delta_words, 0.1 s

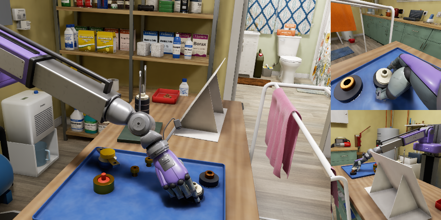R 96 481 677, 51 85 15, 28 0 -96, 32, tips 15 12 122, 15 82 123, 6 36 87, -8 32 78, -18 32 70. Base. Camera 503, 2 34 94, 100 -5 0

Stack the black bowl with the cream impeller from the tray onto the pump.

R right 0 close 1t500499500i500497500m500499500r500500500l500500500 B500500500
